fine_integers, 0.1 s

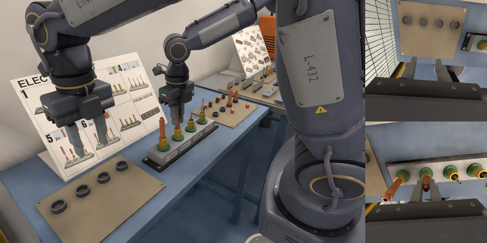R 470 117 102, 0 0 -100, 0 -100 0, 15. L 448 412 184, 0 0 -100, 0 -100 0, 42. Base. Camera 73 574 448, 55 -67 -50, -77 -64 0
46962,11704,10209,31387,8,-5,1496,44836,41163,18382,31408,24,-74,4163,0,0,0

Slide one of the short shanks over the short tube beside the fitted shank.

46970,11708,9366,31399,9,1,13,44835,41169,18382,31416,16,-59,4163,0,11,1
